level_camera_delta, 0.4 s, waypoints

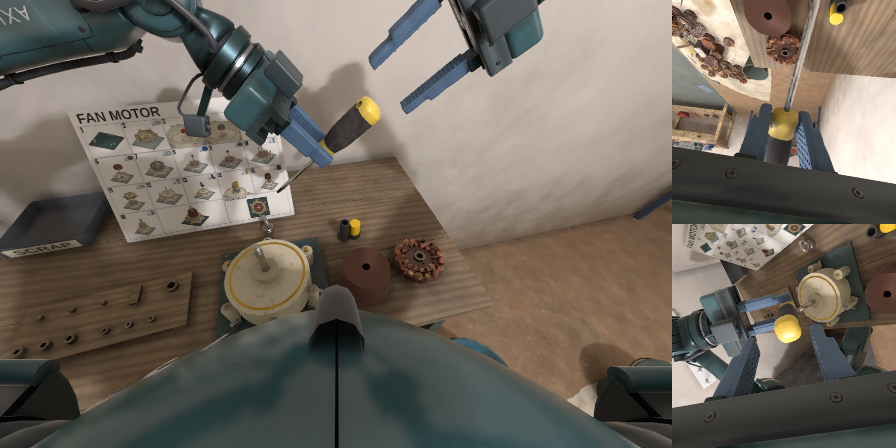R 69 100 296, -73 69 1, 69 73 -2, 54. L -19 188 293, 66 75 0, 1 -1 100, 26. Base. Head 0 50. Camera 492, 0 77 64, 100 0 0

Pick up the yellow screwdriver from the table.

R500500500500500500500 L500500499500500500474 B459540606
